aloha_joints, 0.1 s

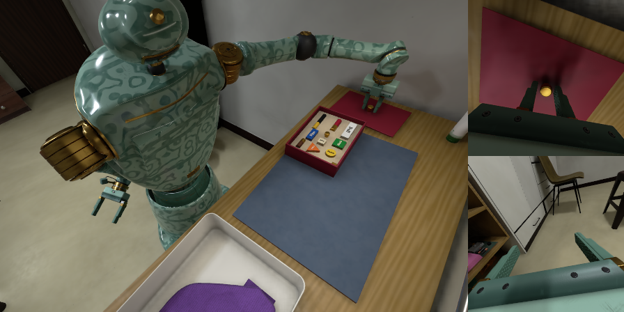R joints -34 -1 -29 39 46 121 149, -132 -323 497, 36 -89 -28, -93 -36 -4, 110. L joints 88 74 -68 58 -129 107 42, 512 646 763, 0 0 -100, 100 6 0, 32. Torso joints 141. Base. Camera 657 -242 1367, -50 45 -74, 74 67 -9
[1.527, 1.293, -1.186, 1.013, -2.255, 1.860, 0.737, 0.29, -0.596, -0.019, -0.513, 0.689, 0.799, 2.117, 2.602, 1.00, 0.141, 0.000, 0.000, 0.000]

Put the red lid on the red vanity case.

[1.521, 1.294, -1.184, 1.017, -2.250, 1.853, 0.743, 0.29, -0.596, -0.019, -0.513, 0.688, 0.799, 2.117, 2.602, 1.00, 0.141, 0.000, 0.000, 0.000]
